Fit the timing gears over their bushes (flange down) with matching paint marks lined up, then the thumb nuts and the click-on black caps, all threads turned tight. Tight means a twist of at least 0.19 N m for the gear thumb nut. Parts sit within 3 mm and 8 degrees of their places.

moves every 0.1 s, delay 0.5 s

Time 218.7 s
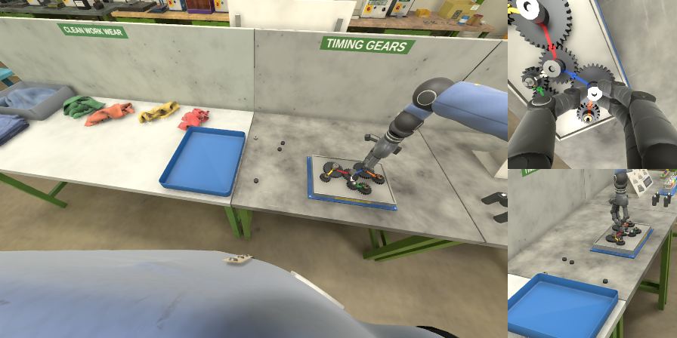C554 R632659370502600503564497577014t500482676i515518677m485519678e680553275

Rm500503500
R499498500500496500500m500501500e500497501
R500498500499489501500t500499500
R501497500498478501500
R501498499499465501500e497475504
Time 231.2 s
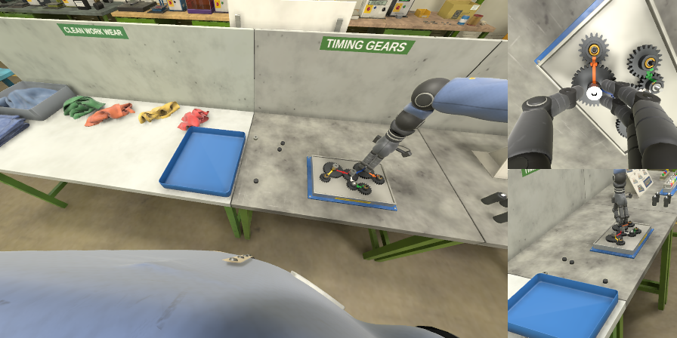C554 R633660372500600501429500430028t500474677i515525678m485525678e676531281

R498498499500453500500
R498498499500453500500e495490504
R498498499500453500500
R498498499500452500500e494488505
R499498499500453500500
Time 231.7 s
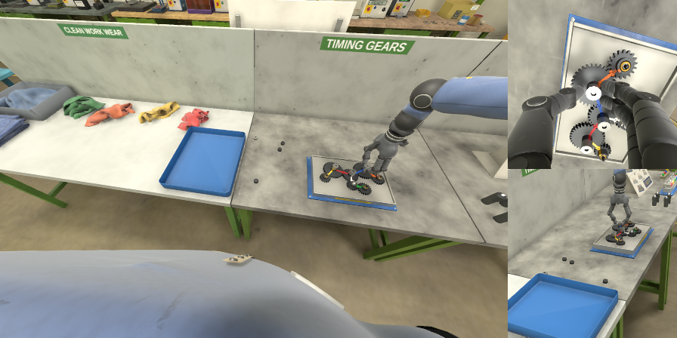C554 R632660372500600501511501401028t500474677i515525678m485525678e674525282

R498498498500453500500
R498499498500451500500e493489506
R499498498500451500500
R499498498500458500500e502504499
R499498499500466500500e508516495
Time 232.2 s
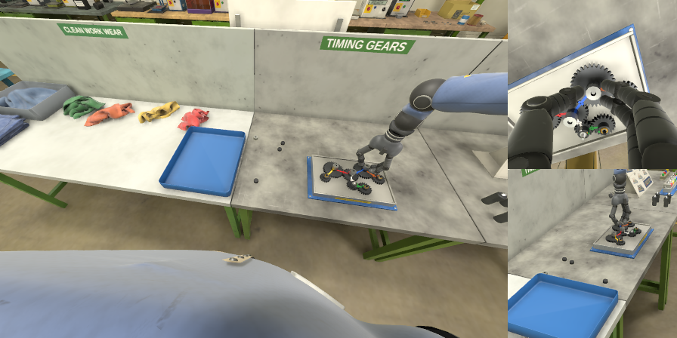C554 R632659371500600501585501448028t500474677i515525678m485525678e671517285

R500499499500480500500
R499499499
hold
hold
Rt500504500i500496500m500496500
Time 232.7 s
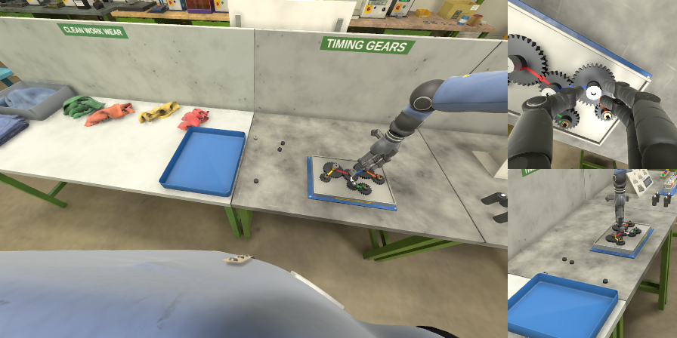C554 R632659371500600501595500531028t500474677i515525678m485525678e669512286

Rt500505500i500494500m500495500
Rt500505500i500494500m500494500
Rt500505500i500494500m500494500
Rt500500499i500499500m500494500
Rt500505498i500495498m500496498
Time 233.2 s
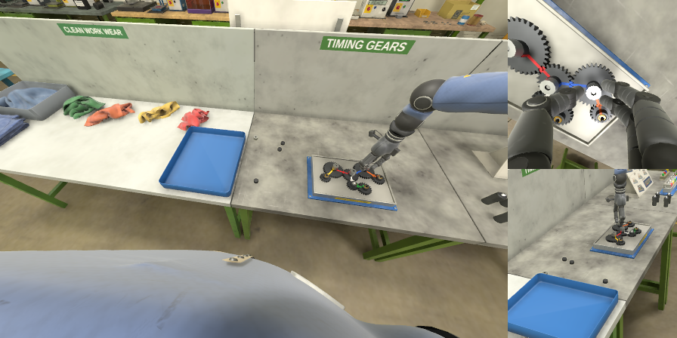C554 R632659371500600501591500541028t500474677i515525678m485524678e670514285

Rt500517493i500486494m500488495
Rt500524489i500481492m500484492
R499498499500501500500t500523490m500484493
R499498500500512500500e506514497
R499498500500525500500e512526492
R499498500500536500500t500523490i500482493m500483493
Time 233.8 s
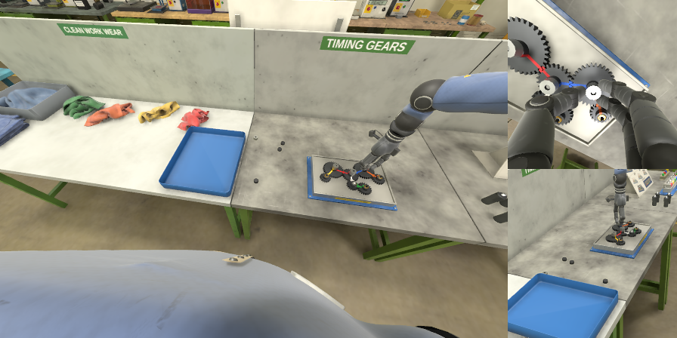C554 R632659371500600501591500541018t500478677i515519679m485518679e670514285

R499498500500544500500t500526488i500479491m500481492
R499498501500547499500t500529486i500477490m500479491
R499498501500548500500t500530485i500476490m500478490
R500498501500548500500e504511497
R500498500500547500500
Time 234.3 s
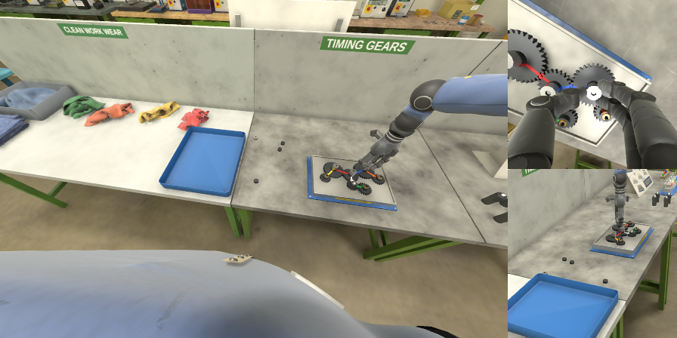C554 R632660371500600501597500524015t500480676i515518678m485517678e672520283

R500498500500547500500
R500498500500545500500
R500498500500543499500e501506500
R501498500500543499500e499501502
R501498500500546500500
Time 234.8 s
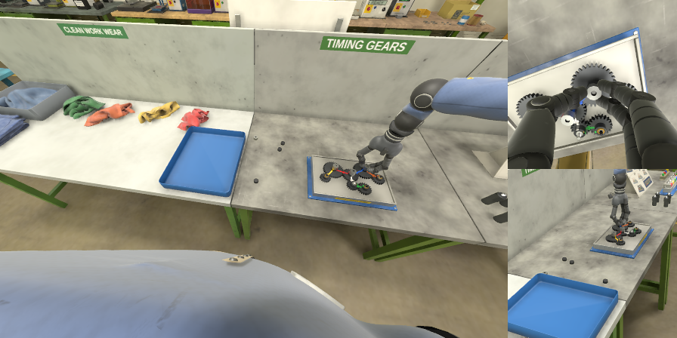C554 R632660371500600501580501440014t500481676i515518678m485517677e675527281

R501498499500547500500e503509497
R501498499501547500500
R501498499500548499500
R501498498500548500500e502510498
R500498498500548500500
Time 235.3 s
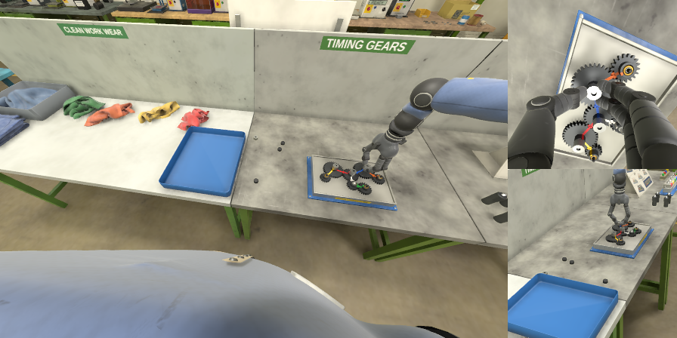C554 R632660372500600501507501400014t500481676i515518678m485517677e676531281

R500498498500548500500
R500498498500547500500
R500498498500547499500e502509498
R499498498500547499500
R499499498500548500500
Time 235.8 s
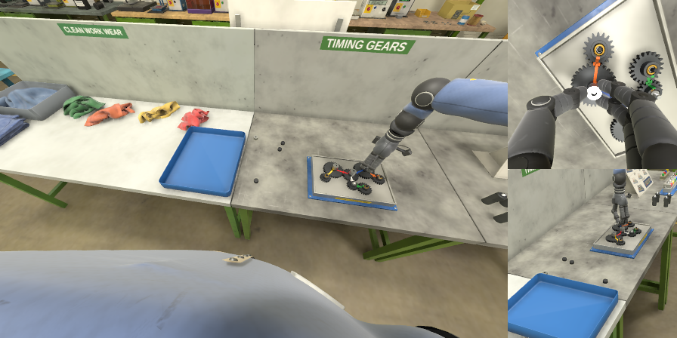C554 R633660371500600501425500434014t500481676i515518678m485517677e677536279

R499499498500548500500e501508499
R499499498500547500500
R498500498500547499500
R498500498500548499500
R498500499500548500500e501508499
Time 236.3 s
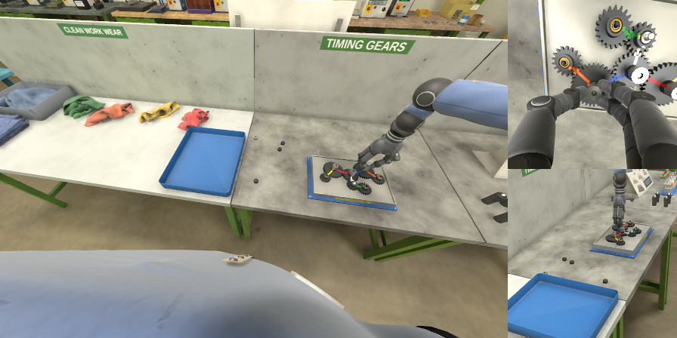C554 R633660371500600501402500519014t500481676i515518678m485517677e679542277

R498500499500548500500
R498500499500547500500
R498500500500548500500
R499499500499549500500
R500499500499540500500i500480491m500474489
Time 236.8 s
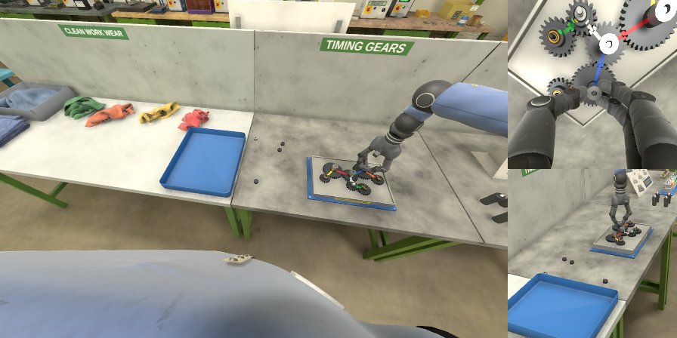C554 R633661370500600501455499589014t500481676i515518678m485517677e680548276

R501500499500528499500
R502499498500516499500i500485493m500472488e499474503
R502499497500507500500
Ri500488494m500470487
Ri500484491m500473489
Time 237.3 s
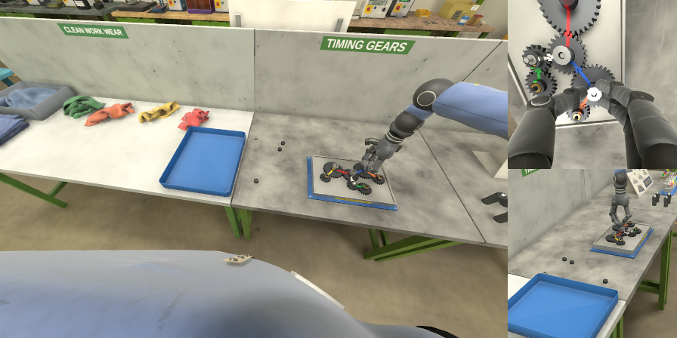C554 R632660371499600501542499591013t500481676i515514677m485519678e680552276

Rt500526487i500486492m500475490
Rt500512495i500494497m500488496e500496500
Rt500499500i500501500m500500501
R503498497t500498500i500502500m500501500e499495501
Rt500498500i500503500m500503500
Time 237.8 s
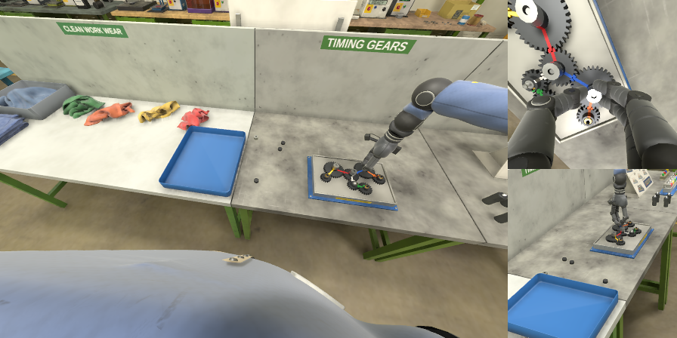C554 R632660371500600501565499576012t500481676i515510676m485521678e680545277

Rt500497500i500505500m500503499
Rt500493500i500514501m500506499
Ri500518501
Rt500497500i500517501m500501500
Ri500509501
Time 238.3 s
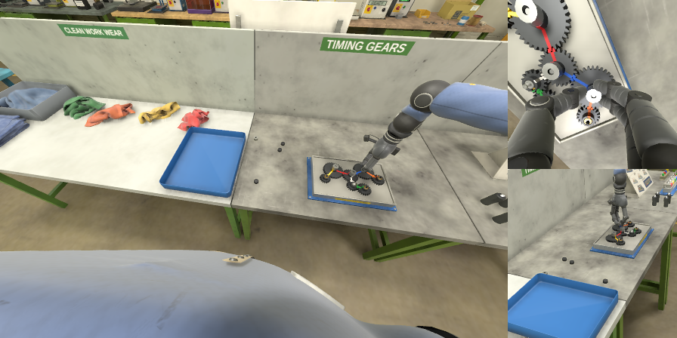C554 R632661371500600501565499576016t500479676i515511676m485523679e679545277

Ri500500501
R496492501e497492504
R494483502i500496500e495480506
R481479508500497500500e489474516
R465480516500493500500e483479527
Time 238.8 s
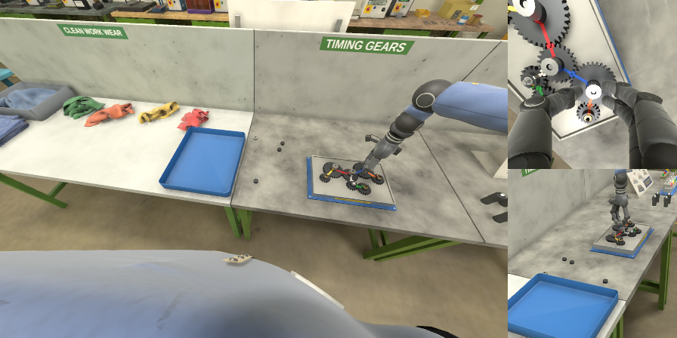C554 R633661370500600501565499576034t500472676i515527677m485528678e679544277

R453488523500484500500e477488537
R449497526500473500500e474495540
R450501525500466500500e472497540
R453501523500464500500e472497537
R454500522500463500500e471495535
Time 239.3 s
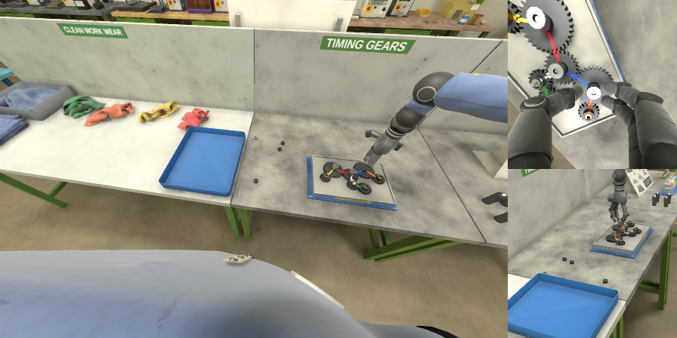C554 R629655372500600501564499577033t500472676i515527678m485527678e676535280

R454501522500463501500e470497534
R454501522501463501500e468497533
R455501522501463500500e467497532
R455501522501463500500e464496532
R455500523501463500500e461493531
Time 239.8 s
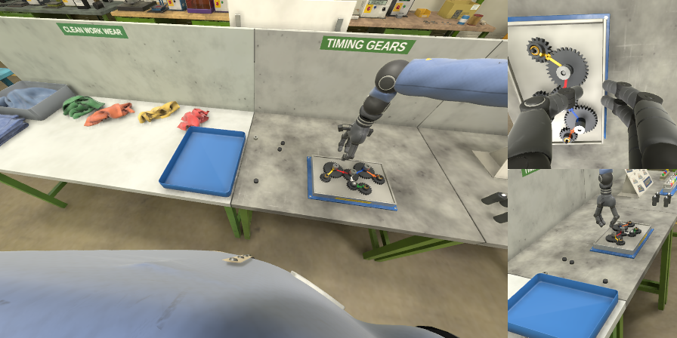C554 R603653385500600501518499598032t500472676i515527678m485527678e662530301

R455501522500463500500e459494530
R455500523501463500500e463503527
R454501523501462501500
R455502522500463500500
R455500522501463500500
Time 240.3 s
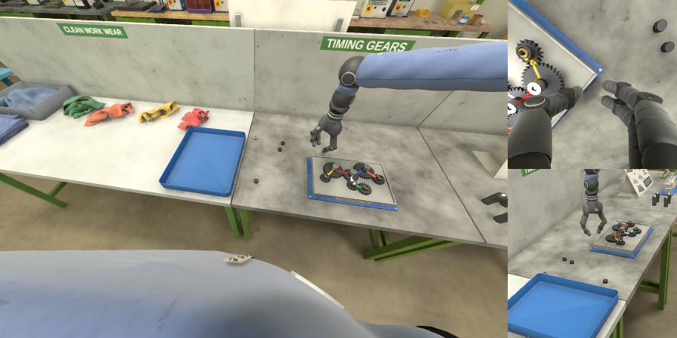C554 R578654398499600501449499586032t500472676i515527678m485527678e643527320

R454500522501463500500e452494522
R454501522501463500500e448493521
R455501522501463500500e448496519
R455501522501463500500e447498517
R455501523501463500500e444498515
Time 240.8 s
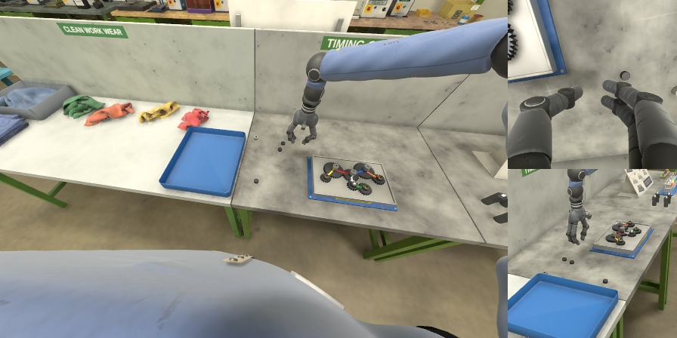C554 R553656410499600500405499531032t500472676i515527678m485527678e620525335

R454501524501463500500e443504514
R451502524501463500500e447517513
R453511522501470500500e455538513
R459522520501480500500e459546511
R473526513501489500500e471542507
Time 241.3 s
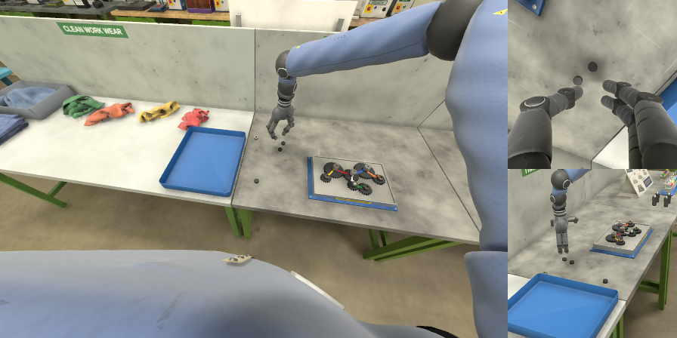C554 R529657423499600500408499460032t500472676i515527678m485527678e592521346

R488523505502495499500e486533504
R498515500e496520502
R500506498
R500502498
R500501499
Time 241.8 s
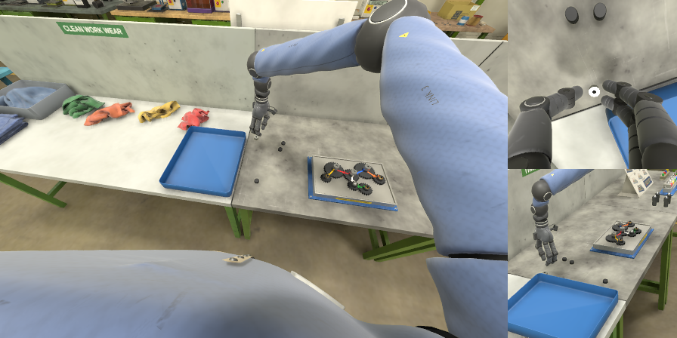C554 R505663436499600499446499416032t500472676i515527678m485527678e565533353

hold
hold
hold
hold
hold
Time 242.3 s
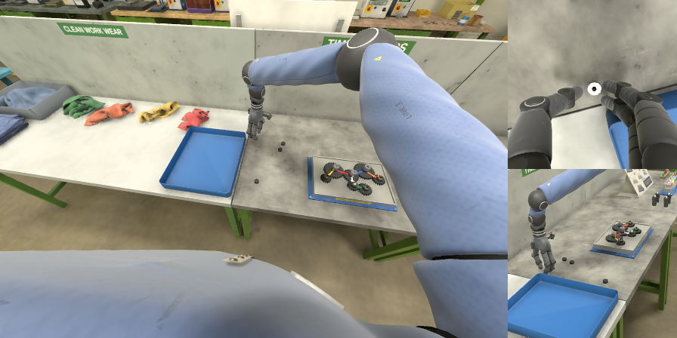C554 R501671437500600501450501413032t500472676i515527678m485527678e561542354

R500499498
R501499498
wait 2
R499503498
R499507498
R499508498
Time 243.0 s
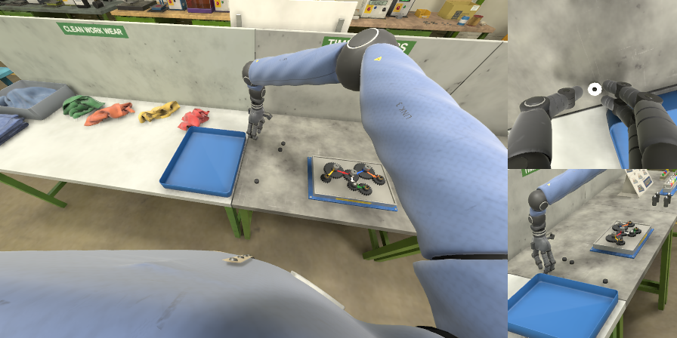C554 R501671437500600501450501414032t500472676i515527678m485527678e562542354

R499506499t500503500i500496500m500496500
R499504499t500504500i500495500m500495500
R500502499i500495500m500495500
Rt500504500i500495500m500495500
Rt500504500i500495500m500495500
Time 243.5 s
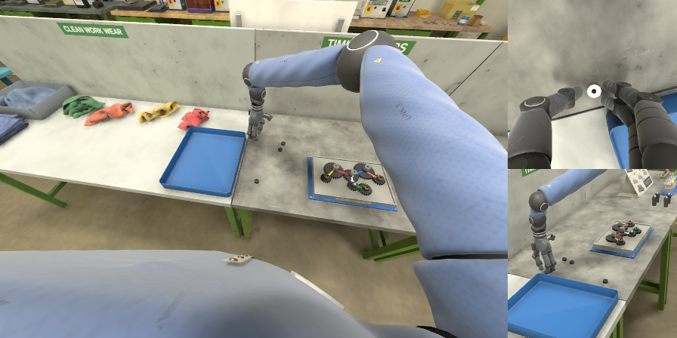C554 R502673437500600501450501414032t500472676i515527678m485527678e562543354

R499499499i500495500m500495500
R499500499t500499500i500495500m500501500
Rt500498500i500495500m500501500
Rt500505499i500497499m500495499
Rt500512496i500495497m500491497
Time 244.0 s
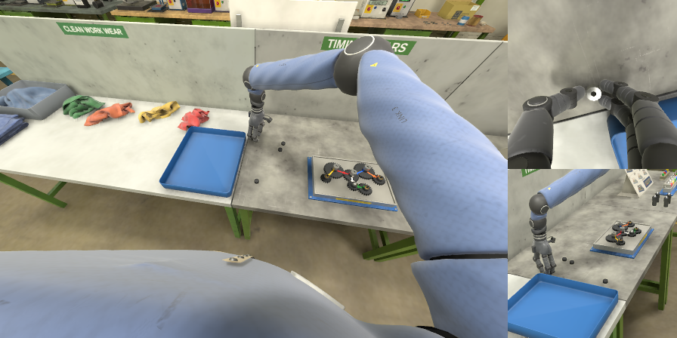C554 R502676437500600501450501414022t500477676i515521678m485521678e561545354

Rt500517494i500492496m500488496
R500499499
R500498499t500514495m500488496
R501497498
R507495493500499500500
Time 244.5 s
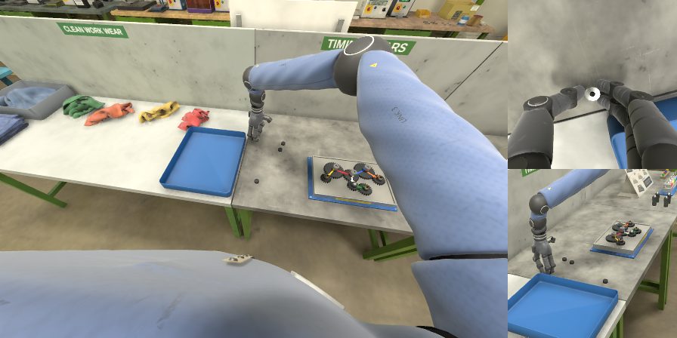C554 R501676437500600501450501414019t500476677i515516678m485520678e561545354

R516493486500497500500
R528490477500492500500
R538488469500485500500
R544487464499475500500e550470488
R545486463499468500500e544465486
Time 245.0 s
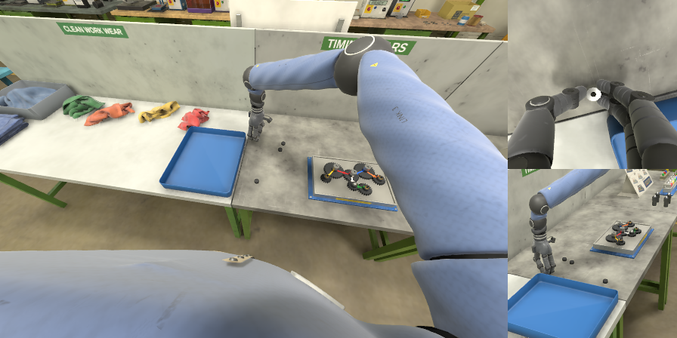C554 R502675436500600501450501414016t500479676i515516677m485519678e562545354

R544486463499464500500e541465484
R544487464499463500500e539467482
R544487464499464500500e539474481
R544487464499464499500e546483478
R543487464499463499500e550495477
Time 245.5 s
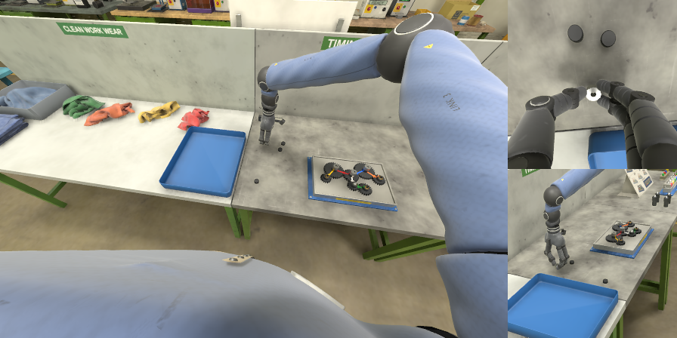C554 R518671423500600502472502404016t500479676i515516677m485519678e584533350

R543488463498463499500e547492475
R542487464498464500500e537481474
R543486464499464499500
R543487464499464499500
R542487464499464499500
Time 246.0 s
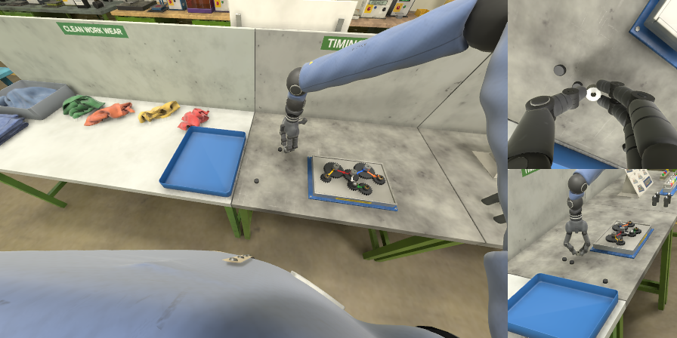C554 R542664404500600502539502408016t500479676i515516677m485519678e608515339

R542487465499464499500e526475469
R542487465499464499500e524475468
R543486464499464499500e523476466
R543486464499464499500
R543487464499465499500
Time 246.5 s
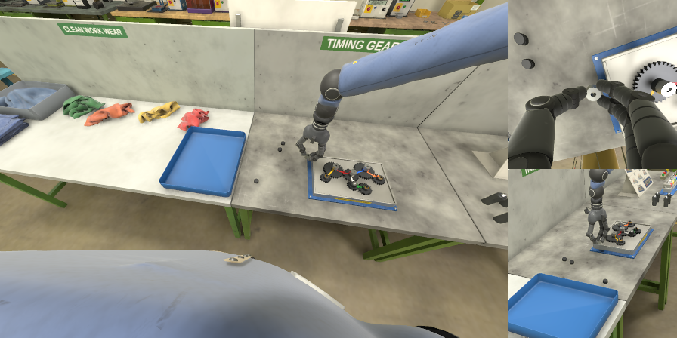C554 R566657384500600502589501455016t500480676i515516677m485519678e630504323

R542489464498469499500
R539496467498477499500e534505462
R533505471499485499500e536517467
R522513481e527524481
R508515492500498500500e520529492
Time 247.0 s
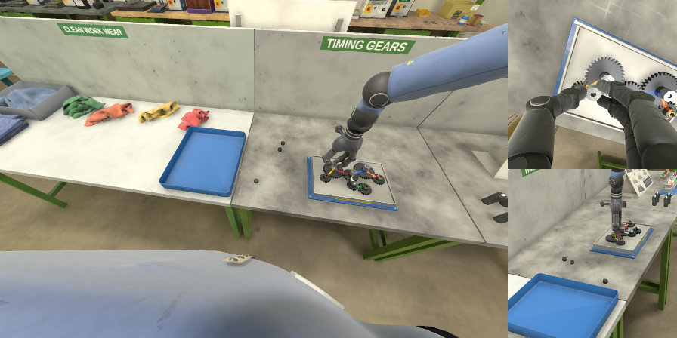C554 R591651365501600502597499523016t500480676i515516677m485519678e644490303

R500511498e513526498
R499504500499500499500e509518499
R498500500e509516498
Re509513496
hold
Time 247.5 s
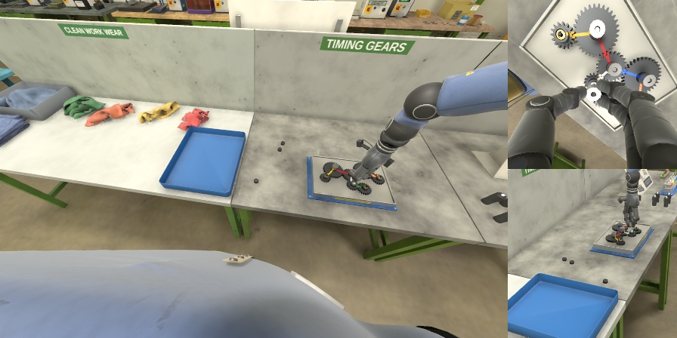C554 R610652350501600502582498557016t500480676i515516677m485519678e660492285

hold
hold
hold
hold
hold
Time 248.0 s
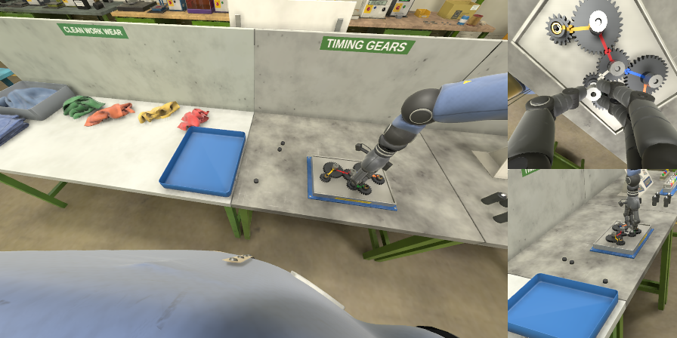C554 R611655349501600501582498558016t500480676i515516677m485519678e666502283

R498499500
hold
hold
hold
R498500500500499500500t500516493i500490496m500484494e504507499
R498501501500498499500t500526488i500482493m500477490e505512500
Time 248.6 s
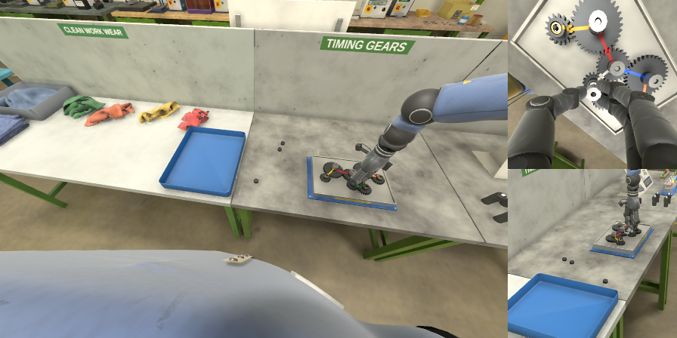C554 R611655349501600501582498558016t500480676i515516677m485519678e666502283

R498503501500498499500t500529486i500480492m500475489e505514501
R498503501499498499500i500480491m500474488e505516502
R499504500t500528486e506516500
R499506499500499500500m500473488e506516499
R499505499e507515497
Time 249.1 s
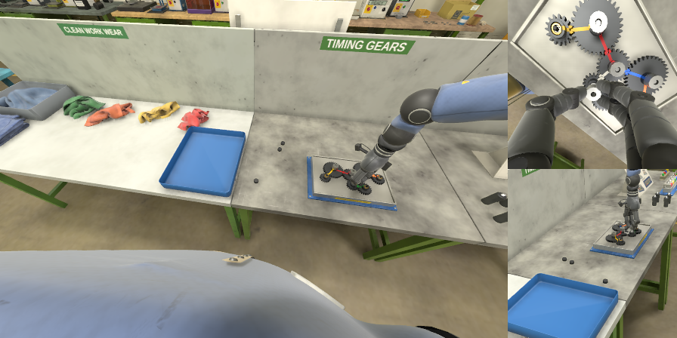C554 R611656349502600501581498558015t500480676i515516677m485519678e666503284

R498502500500502500500e508519497
R498501500500513500500e512527493
R499500501500526500500
R499500501500538500500
R499500501500545500500
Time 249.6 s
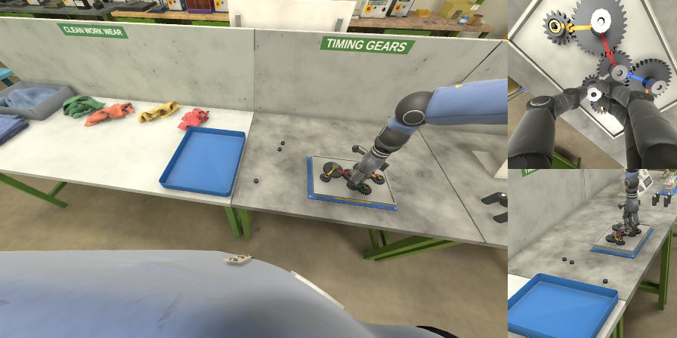C554 R610658350503600500579498561014t500481676i515515677m485519678e669510284

R500500501500548500500
R500500501500549500500
R500500500500550500500e506511494
R500500500501550500500
R500500500501550500500
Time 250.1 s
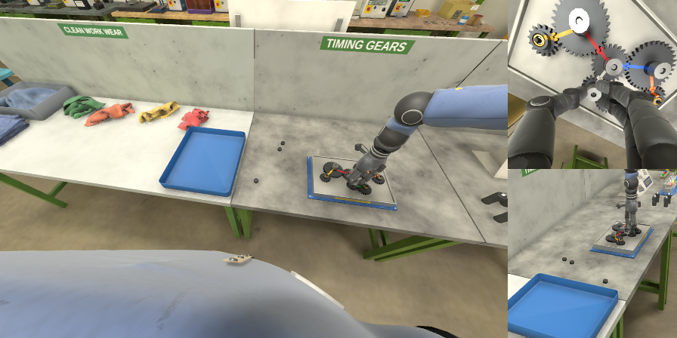C554 R611659350502600499596498529014t500481675i515514677m485519678e673519282

R500500500500549500500e507512492
R500499499500549500500
R500500499500549500500
R500500499500549500500e506510492
R500499498500548500500
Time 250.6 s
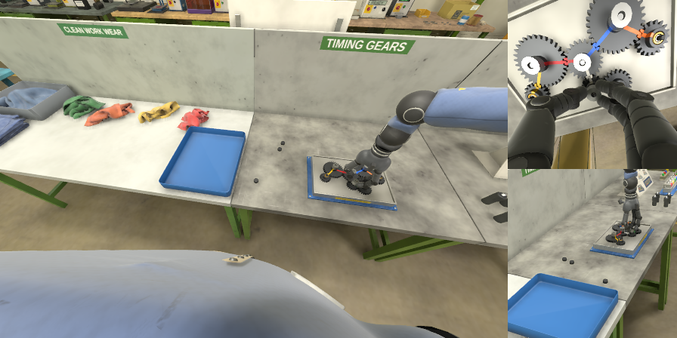C554 R611659351500600498581499441014t500481675i515514677m485519678e675525280

R499499498501546500500e502501495
R499499498501545500500i500482493
R499499498500546500500
R499499498500546500500e502508496
R498499498500546500500
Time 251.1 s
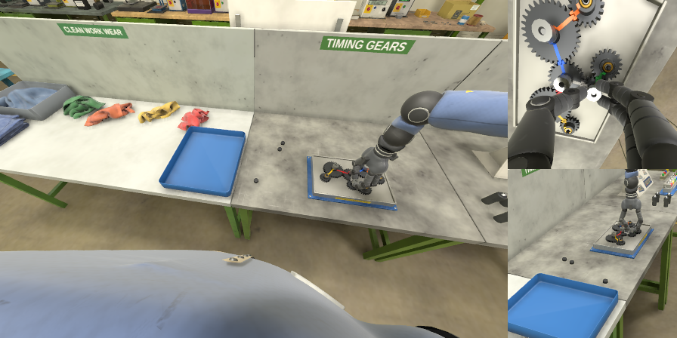C554 R612659351498600499501499400014t500481675i515514677m485519678e678531276

R498499498500546500500
R498499498500547500500e501508498
R497499498500547499500
R497499499500547499500
R497499499500546500500e501507499
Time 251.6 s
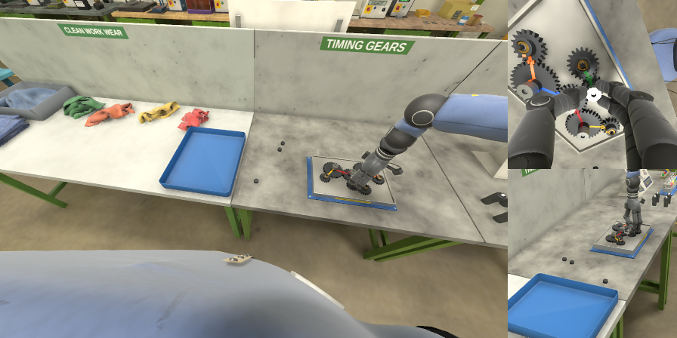C554 R612659350497600501423499436014t500481675i515514677m485519678e680533273

R497499499500546500500
R497499500500547500500
R497499500500547500500e500507501
R497499500500547500500
R497499500500547499500e499504504
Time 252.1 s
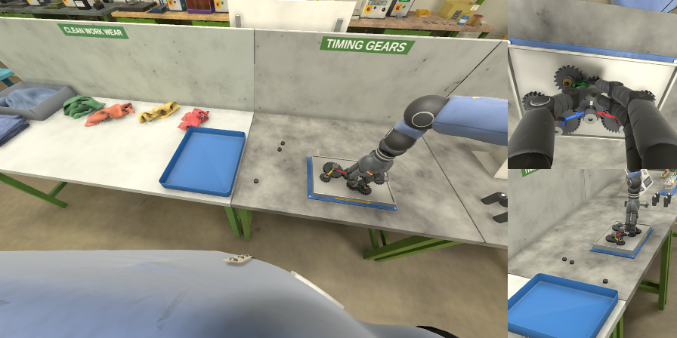C554 R612659349499600503402498520014t500481676i515514677m485519678e681537272

R497499501500546499500
R497499501500546500500
R498499501500543500500e498496504
R498499501500536500500e497486505
R498499501500525500500
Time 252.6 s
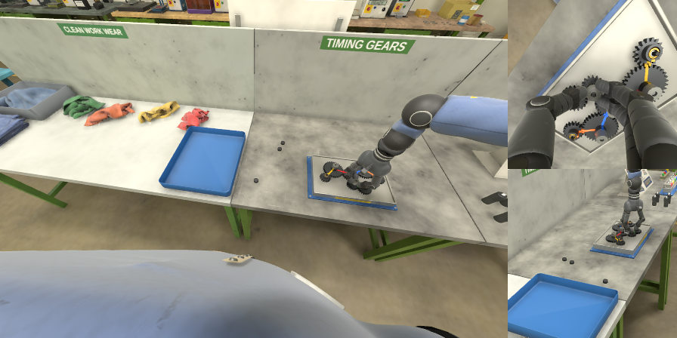C554 R611659349501600504454497589014t500481675i515514677m485519678e681539272

R499499500500512500500
hold
hold
R499498500t500522490i500487494m500479491
R499497500500498500500t500508497i500495498m500493497
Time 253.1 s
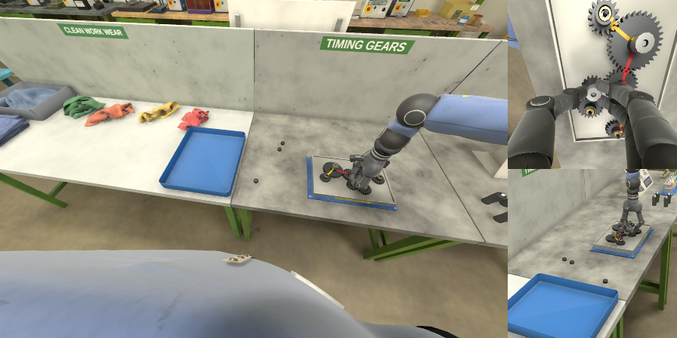C554 R610659350503600502533497594013t500481675i515514677m485519678e679538276

R500496499499492501500t500499500i500501500m500501500
R502496498499483503500t500498500i500502500m500502500e503497492
R502497498499469502500t500497500i500503500m500503500e504495492
R502498498500458500500t500497500i500503500m500504500
R501498499500454500500t500496500i500507500e499495500
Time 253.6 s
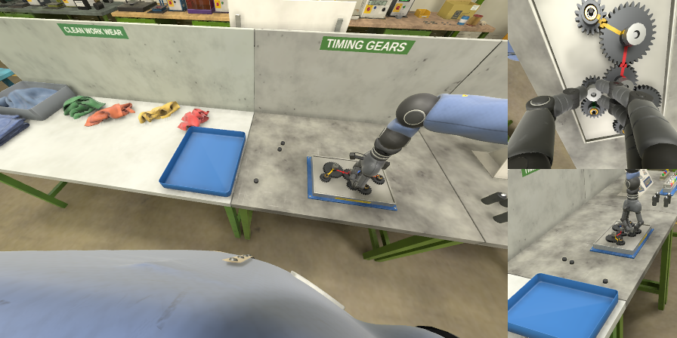C554 R611659350503600502543497590014t500480676i515514677m485519678e679538276

R500498500500453500500t500497500i500507500
R499498500500452500500t500499500i500506499e499493500
R499499499500453499500i500502500
R500499500500453499500
R499498501500453500500i500499501e499494501
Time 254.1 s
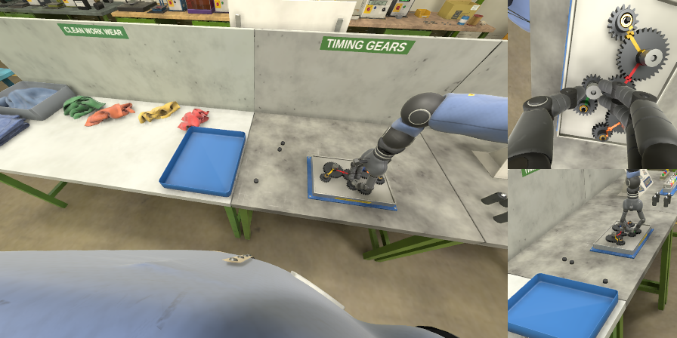C554 R612659349500600501491499600024t500476676i515520678m485523678e680536274

R499499501500453500500i500499500
R499499501500453500500i500499500
R499499500500453499500e498494502
R499498500500453499500
R498498501500453500500e498493502
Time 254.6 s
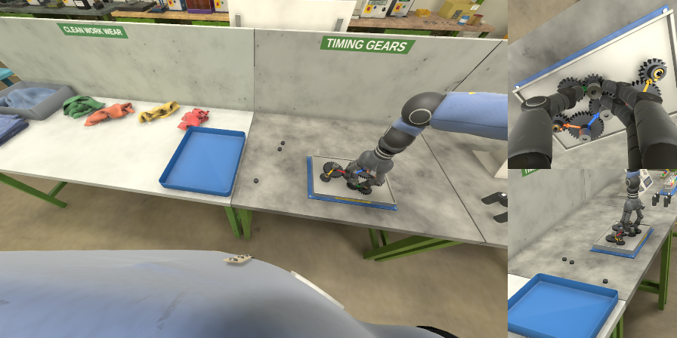C554 R612658349500600501416499554029t500474676i515526678m485525678e679532275

R498499500500453500500
R498498500500453500500e498492501
R498498500500452500500
R498498500500452499500
R497499500500453499500e498494503
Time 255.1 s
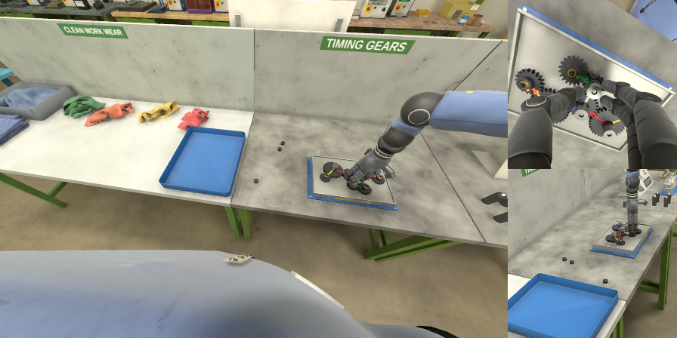C554 R612659350500600501406501467029t500474676i515525678m485525678e678528276

R497499500500453500500
R498498499500453500500e497492502
R498498499500453500500
R498498499500453500500
R498499499500453500500e497493502
